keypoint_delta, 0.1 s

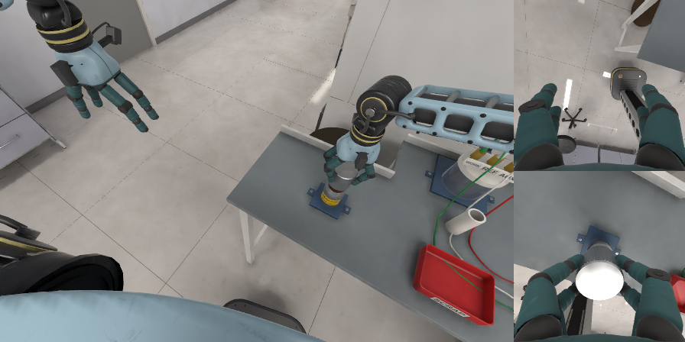R 218 468 321, 0 100 0, 98 0 -17, 38, tips 20 -27 129, 19 28 131, -19 27 130, -19 -27 130. L -276 300 351, 0 100 0, 96 0 -29, 112, tips 19 66 131, 19 -66 131, -19 -66 131, -19 66 131. Base. Camera 616, 0 82 57, 100 0 0

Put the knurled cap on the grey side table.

R496459501516500501484500494t498537480i500445458m500445458r500554458 L500500499500500501500500501 B500500500
